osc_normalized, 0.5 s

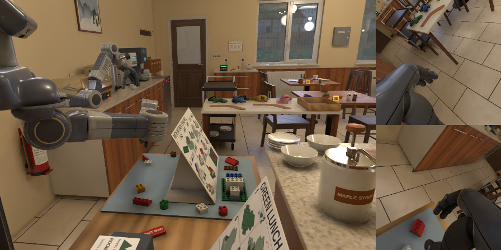R 531 169 109, 4 2 -100, 23 97 3, 46, tips 15 16 124, 23 77 126, 6 77 125, -10 40 66, -22 39 60. L 620 471 356, 0 0 -100, -94 -34 0, 96, tips 15 12 123, 21 -106 124, 4 -106 125, -13 -107 122, -28 -104 102. Base. Camera 15 -914 548, 56 77 -29, 80 -60 -3

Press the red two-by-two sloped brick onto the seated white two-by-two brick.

[0.031, 0.101, -0.314, -0.033, 0.058, 0.010, 0.05, 0.000, 0.000, 0.000, 0.000, 0.000, 0.000, 0.000, 0.000, 0.000, 0.000, 0.000, 0.000, 0.000, 0.000, 0.000, 0.001, 0.000, 0.000, 0.000, 0.000, 0.000, -1.00, 0.000, 0.000, 0.000, 0.000, 0.000, 0.000, 0.000, 0.000, 0.000, 0.000, 0.000, 0.000, 0.000, 0.000, 0.000, 0.000, 0.000, 0.000]
